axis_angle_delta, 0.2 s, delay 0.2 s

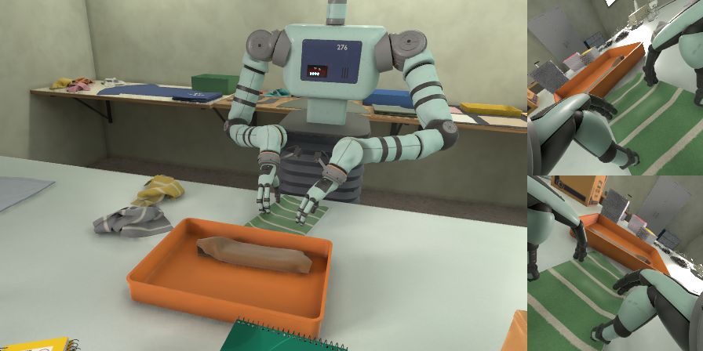R 422 -99 34, 8 24 -97, 98 -20 3, 66, tips 12 0 104, 18 79 105, 3 79 105. L 453 3 33, -6 -25 -97, -94 33 -3, 66, tips 12 0 104, 18 -78 105, 3 -78 105. Base. Camera 1283 80 470, -90 -22 -37, -25 97 3

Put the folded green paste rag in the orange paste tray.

right position: 0.0 0.0 -1.6; rotation: 0.10 -0.78 0.61 0.1; gripper: 6.6; thumb: 0.0 0.0 0.0; index: 0.0 0.0 0.0; middle: 0.0 0.0 0.0
left position: 0.0 0.0 -1.7; rotation: -0.44 -0.54 0.72 0.1; gripper: 6.6; thumb: 0.0 0.0 0.0; index: 0.0 0.0 0.0; middle: 0.0 0.0 0.0
base: 0.0 0.0 0.0
